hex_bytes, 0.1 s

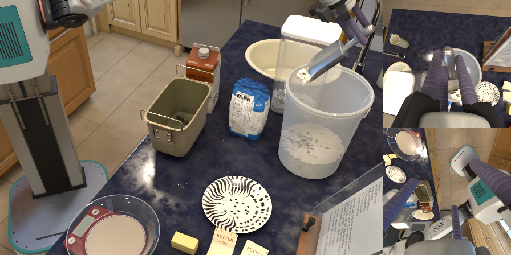R -454 383 774, 0 100 0, -95 0 -30, 116. L 424 514 871, 66 75 -11, -13 -4 -99, 31. Camera 963, 0 69 72, 100 0 0

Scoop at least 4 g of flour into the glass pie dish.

800800800800800800000800800800800800800FE0
